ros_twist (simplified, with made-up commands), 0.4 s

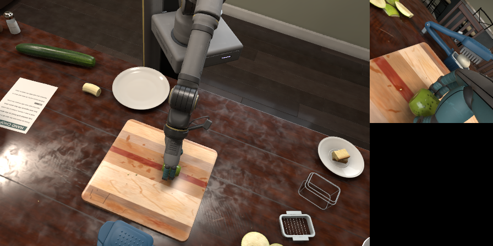R 565 -276 37, 0 0 -100, 79 -61 0, 33, tips 13 15 104, 18 60 105, 4 60 105. Camera 881 -457 780, -50 31 -81, 39 91 11

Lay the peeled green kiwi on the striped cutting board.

twist: {linear: {x: 0.000, y: 0.000, z: 0.007}, angular: {x: 0.00, y: 0.00, z: 0.00}}
gripper: {position: 0.036}
thumb: {thumb_x: 0.000, thumb_y: -0.020, thumb_z: 0.002}
index: {index_x: 0.000, index_y: 0.015, index_z: 0.003}
middle: {middle_x: 0.000, middle_y: 0.011, middle_z: 0.002}
